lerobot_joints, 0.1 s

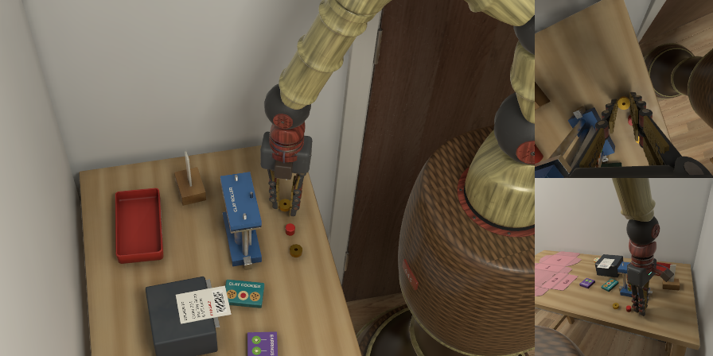R joints 31 7 45 107 0 21 -94, 386 -213 37, -1 1 -100, -89 46 1, 23. Torso joints 249. Camera 749 713 1359, -21 -59 -78, -95 32 0
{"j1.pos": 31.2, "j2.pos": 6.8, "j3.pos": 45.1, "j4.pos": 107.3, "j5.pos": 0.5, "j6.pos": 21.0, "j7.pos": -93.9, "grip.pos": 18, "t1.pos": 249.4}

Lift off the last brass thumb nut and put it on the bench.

{"j1.pos": 31.2, "j2.pos": 8.0, "j3.pos": 45.8, "j4.pos": 106.7, "j5.pos": 0.5, "j6.pos": 19.8, "j7.pos": -93.1, "grip.pos": 28, "t1.pos": 249.4}
